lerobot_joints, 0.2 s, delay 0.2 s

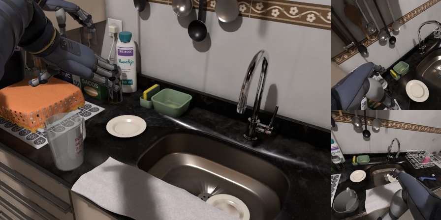R joints 131 19 -89 111 -80 66 -82, 385 103 358, -15 39 -91, 98 17 -9, 96, tips 15 -33 110, 21 127 110, 4 127 111, -13 128 107, -30 122 87. L joints 74 113 -38 122 89 -74 48, 377 485 351, 28 -8 -96, -85 -48 -21, 95, tips 15 8 124, 21 -102 125, 4 -102 125, -12 -102 122, -28 -99 105. Torso joints 717. Camera 445 -491 635, 20 84 -51, 98 -21 3
{"right_j1.pos": 131.0, "right_j2.pos": 19.4, "right_j3.pos": -88.9, "right_j4.pos": 110.9, "right_j5.pos": -80.3, "right_j6.pos": 66.1, "right_j7.pos": -81.6, "right_grip.pos": 100, "right_thumb_x.pos": 15.3, "right_thumb_y.pos": -32.7, "right_thumb_z.pos": 109.7, "right_index_x.pos": 20.9, "right_index_y.pos": 126.5, "right_index_z.pos": 109.9, "right_middle_x.pos": 3.8, "right_middle_y.pos": 127.3, "right_middle_z.pos": 110.6, "right_ring_x.pos": -12.6, "right_ring_y.pos": 127.6, "right_ring_z.pos": 107.3, "right_little_x.pos": -30.0, "right_little_y.pos": 122.3, "right_little_z.pos": 86.6, "left_j1.pos": 73.5, "left_j2.pos": 112.8, "left_j3.pos": -37.8, "left_j4.pos": 122.2, "left_j5.pos": 89.2, "left_j6.pos": -74.2, "left_j7.pos": 48.5, "left_grip.pos": 99, "left_thumb_x.pos": 15.2, "left_thumb_y.pos": 8.0, "left_thumb_z.pos": 124.0, "left_index_x.pos": 21.1, "left_index_y.pos": -102.2, "left_index_z.pos": 125.4, "left_middle_x.pos": 4.0, "left_middle_y.pos": -102.0, "left_middle_z.pos": 125.2, "left_ring_x.pos": -12.4, "left_ring_y.pos": -102.2, "left_ring_z.pos": 121.6, "left_little_x.pos": -27.6, "left_little_y.pos": -99.1, "left_little_z.pos": 105.1, "t1.pos": 716.8}

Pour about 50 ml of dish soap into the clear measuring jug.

{"right_j1.pos": 119.5, "right_j2.pos": 22.4, "right_j3.pos": -92.8, "right_j4.pos": 117.9, "right_j5.pos": -95.2, "right_j6.pos": 49.8, "right_j7.pos": -73.1, "right_grip.pos": 100, "right_thumb_x.pos": 15.3, "right_thumb_y.pos": -29.4, "right_thumb_z.pos": 112.3, "right_index_x.pos": 21.0, "right_index_y.pos": 125.1, "right_index_z.pos": 110.7, "right_middle_x.pos": 3.8, "right_middle_y.pos": 126.4, "right_middle_z.pos": 111.5, "right_ring_x.pos": -12.6, "right_ring_y.pos": 125.7, "right_ring_z.pos": 109.2, "right_little_x.pos": -29.0, "right_little_y.pos": 121.2, "right_little_z.pos": 87.7, "left_j1.pos": 72.2, "left_j2.pos": 115.1, "left_j3.pos": -50.8, "left_j4.pos": 123.9, "left_j5.pos": 72.1, "left_j6.pos": -61.5, "left_j7.pos": 70.0, "left_grip.pos": 93, "left_thumb_x.pos": 15.2, "left_thumb_y.pos": 2.6, "left_thumb_z.pos": 125.2, "left_index_x.pos": 21.1, "left_index_y.pos": -100.6, "left_index_z.pos": 125.9, "left_middle_x.pos": 4.0, "left_middle_y.pos": -100.5, "left_middle_z.pos": 125.2, "left_ring_x.pos": -12.4, "left_ring_y.pos": -100.7, "left_ring_z.pos": 121.6, "left_little_x.pos": -27.9, "left_little_y.pos": -100.5, "left_little_z.pos": 104.0, "t1.pos": 716.2}
